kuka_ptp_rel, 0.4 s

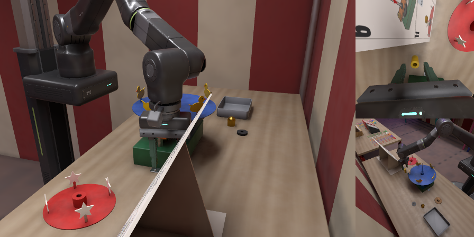R joints 26 74 39 0 66 -136, 671 -376 70, 0 0 -100, -94 -33 0, 46. Torso joints 498. Base. Camera 959 -911 426, -40 83 -38, 90 43 -1

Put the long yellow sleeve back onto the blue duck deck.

PTP_REL {A1 0.04, A2 2.47, A3 -0.45, A4 0.00, A5 -2.04, A6 -0.04}
